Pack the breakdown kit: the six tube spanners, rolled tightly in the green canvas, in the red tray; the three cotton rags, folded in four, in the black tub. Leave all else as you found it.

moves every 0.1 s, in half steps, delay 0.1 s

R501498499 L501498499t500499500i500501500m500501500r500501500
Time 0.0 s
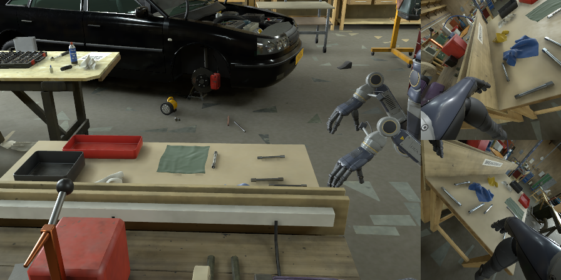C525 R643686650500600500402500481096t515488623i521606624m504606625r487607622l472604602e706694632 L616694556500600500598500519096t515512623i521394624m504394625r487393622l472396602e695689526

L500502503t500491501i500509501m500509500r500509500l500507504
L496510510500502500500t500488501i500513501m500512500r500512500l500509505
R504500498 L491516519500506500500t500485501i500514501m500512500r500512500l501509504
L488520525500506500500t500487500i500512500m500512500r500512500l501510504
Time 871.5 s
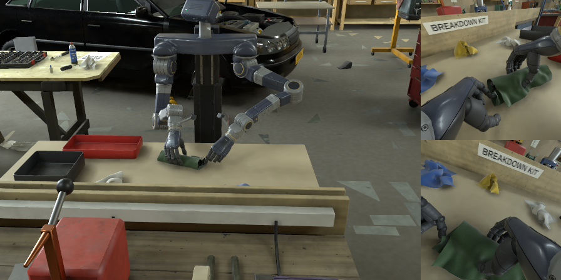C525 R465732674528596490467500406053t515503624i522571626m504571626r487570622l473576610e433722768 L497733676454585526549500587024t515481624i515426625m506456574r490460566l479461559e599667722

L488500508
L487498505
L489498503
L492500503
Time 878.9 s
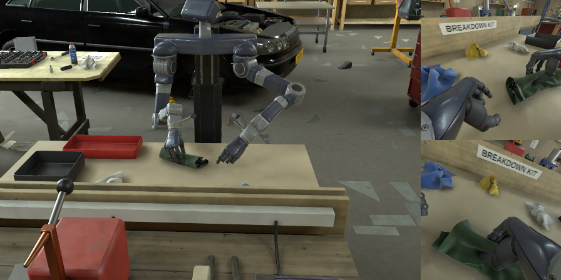C525 R465731674528596490467499406015t519522625i520552626m505552626r488557621l473549609e433722767 L511727666449581529549500587025t515481624i515425625m506456574r490460566l479461559e603673729

Ri501484494m500490496r500499500
Rr500499500
Rt499528493m501490496r500499500
hold
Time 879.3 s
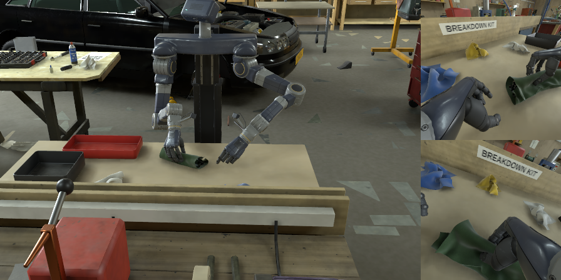C525 R465731673528596490467499406015t519521625i519550626m504551627r488556621l473549609e433722767 L511727665449581529549499587025t515481624i515425625m506456574r490460566l479461559e603673729

Rr500499500
hold
Rr500499500
Rr500499500
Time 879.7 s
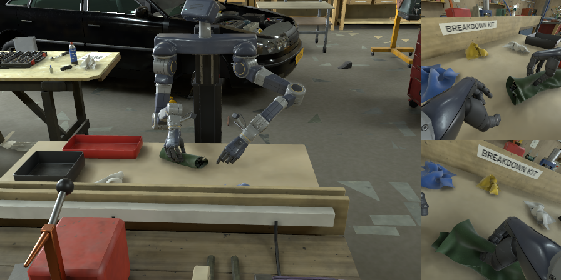C525 R465731674528596490467500406014t519520625i519550625m505550626r488555621l473549609e433722767 L511727666449581529549500587025t515481624i515425625m506456574r490460566l479461559e603673729

hold
R502516504r500499500
R502514504
R502510504499500501500r500499500
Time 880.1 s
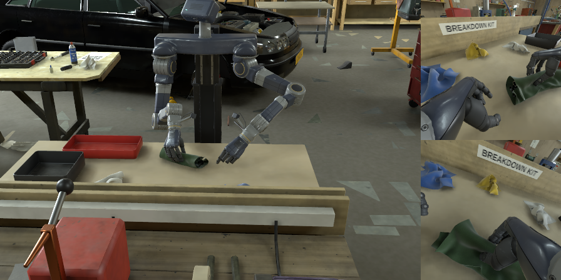C525 R465731674528596490467500406014t519521625i519550625m505549626r488553621l473549609e432722766 L511727665449581529549499587025t515481624i515425625m506456574r490460566l479461559e603673729

R502504504497500503500
R502500504r500499500
R502496504497500500500t498529492
R502492504496500502500r500499500
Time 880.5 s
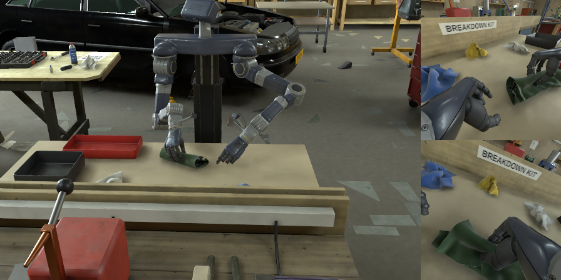C525 R465731674527596489467499406014t518521625i519550625m505550627r488552621l473549609e433722767 L511727665449581529549499587025t515481624i515425625m506456574r490460566l479461559e603673729

R500490506
R500488503t500524494i501488495m500492496
R499488501497500500500t499518497i502491497m500494497
R499490501
